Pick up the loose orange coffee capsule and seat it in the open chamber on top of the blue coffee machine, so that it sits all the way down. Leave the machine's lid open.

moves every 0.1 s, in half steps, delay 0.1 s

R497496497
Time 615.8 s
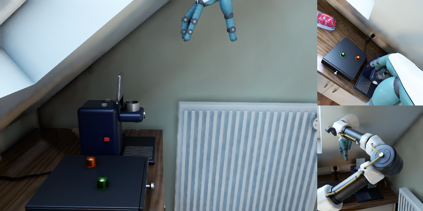C516 R530498407500600500400500497096t515488623i521606624m504606625r487607622l472604602e630472427

Rm500498500
Ri498500500m500481499r500489501l500498501
Ri496500500m500456485r500458494l502476507
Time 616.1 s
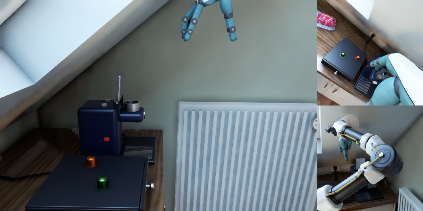C516 R530498407500600500400500497096t515488623i521606624m504605625r487606622l472604602e630472427

Ri495500500m502445462r502437467l506446496
Rm502460457r503450448l507440468
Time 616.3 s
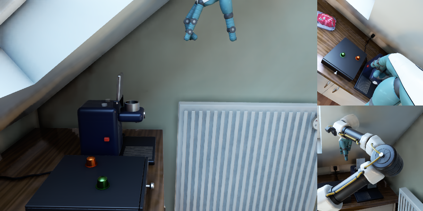C516 R530498407500600500400500497085t515488623i518605624m504571617r487576620l473588608e630472427

Ri498500500m502483470l505462455
Rl501489465
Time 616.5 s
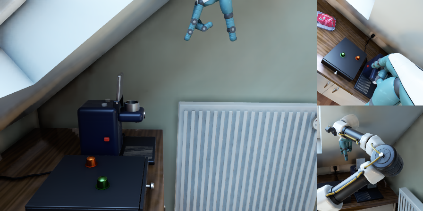C516 R530498407500600500400500497072t515488623i516604624m506545585r490540580l478541586e630472427

Rm500499494l500500486
Rt500501500i500499500m500500495r500501495l500501494
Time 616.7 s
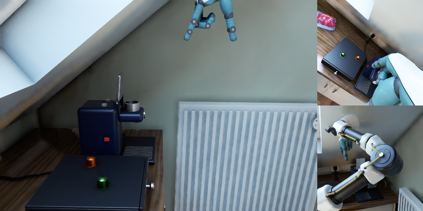C516 R530498407500600500400500497072t515488623i515605624m506543579r490539571l478538564e630472427

R492512491503498499500t500512501i500489501
R482538484506494500500t500515501i500487501
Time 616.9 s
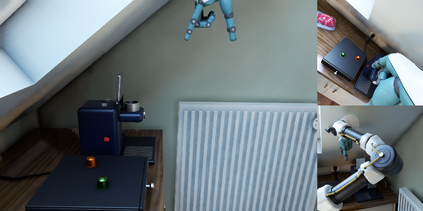C516 R530498407500600500400500497070t515489623i515604624m506543575r490540568l478538561e630472427

R456554488508496507500t500515501i500485501
R425552503508502515500t500513500i500486500
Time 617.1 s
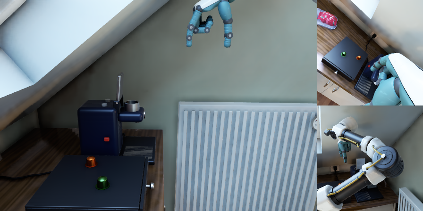C516 R528503406500600503400500495053t515501624i516593625m506544574r490540566l479539560e628474429

R405548513503508522500t500513500i500487500
R401546514498512527500t500512500i500490500m500500499r500500499l500501499
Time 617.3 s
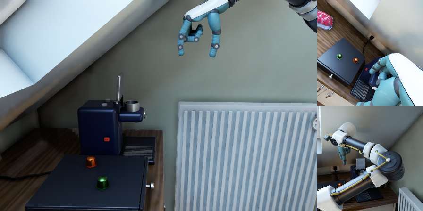C516 R520509407494600505400494496041t515508624i516584625m506544574r490540566l479539560e621482436

R406544505491514528500t500504500i500496500m501500500
R413542501483516526500t500505500i500493500m500500499
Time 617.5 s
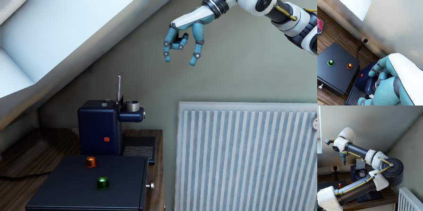C516 R510514409484599503401484500030t515515624i516578625m506544574r490540566l478539559e612493441

R423540496479516525500t501518497i501481496m500500497r500500498l501500498
R432540496475516524500t500499500i500502500m500500501r500500501l501499501
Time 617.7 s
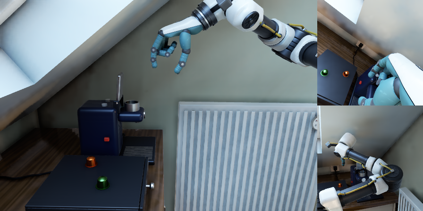C516 R501518409476597498403476507026t515517624i516574625m506544574r490540565l478540559e605503444

R439540495472516520500i499508501r500500501
R444538496471514518500m500500502e456614486
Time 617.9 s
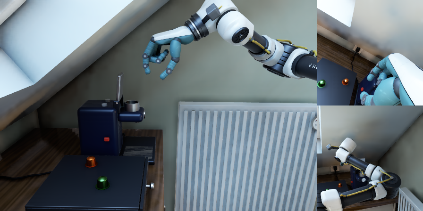C516 R495523409468594490406470515020t515522624i516571625m506543573r490540565l479539559e599516445

R450536498472514516500e469594486
R452536499470516515500t500499500i500501500
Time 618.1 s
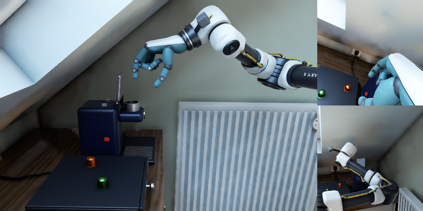C516 R489527408462591482409466523030t515516624i515578626m506543574r490540566l479539560e595526444

R456536500472518514500
R457538503473518512500
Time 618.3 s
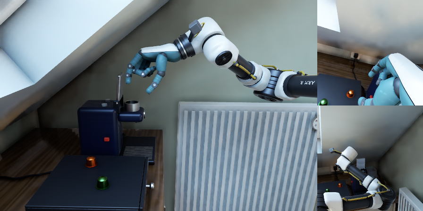C516 R484530409456586475412465532031t515515624i515578626m506543574r490540566l479539560e592536442

R457538503473520510500
R456540505472522508500
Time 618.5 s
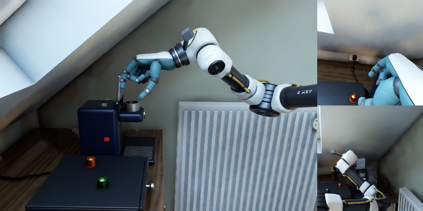C516 R480534409451582470416465541031t515515624i515578626m506543574r490540566l479539560e588548438

R455542502473524506500
R453544501476526503500
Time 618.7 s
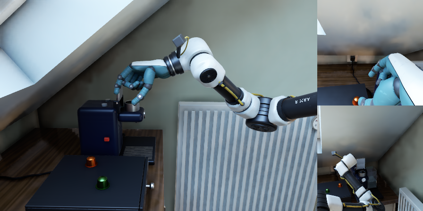C516 R475539410447578466420467551031t515515624i515578626m506543574r490540566l479539560e583558432

R453546497479528499500
R450548492481530494500
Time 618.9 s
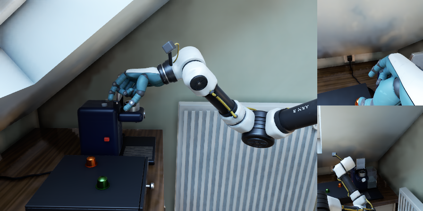C516 R470543410443574465426472560031t515515624i515578626m506543574r490540566l479539560e578567423

R447552489483528486500
R446554484487528481500
